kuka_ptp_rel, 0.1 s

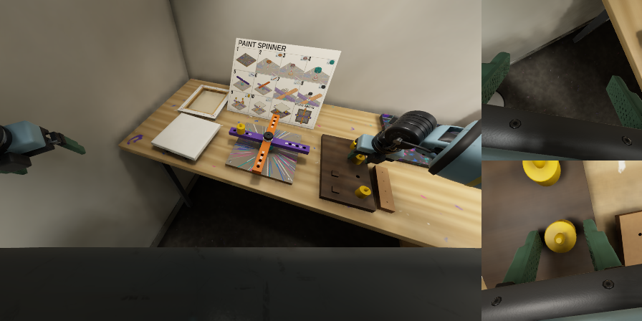R joints 93 69 -84 103 -116 69 60, 525 -429 40, 32 -12 -94, -35 -94 0, 48. L joints 85 92 -55 130 72 -87 -111, 404 461 191, 38 22 -90, 51 -86 0, 110. Torso joints 449. Base. Head 0 53. Camera 163 0 505, 60 0 -80, 0 -100 0

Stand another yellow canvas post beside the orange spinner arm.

R: GRIP(8.0)
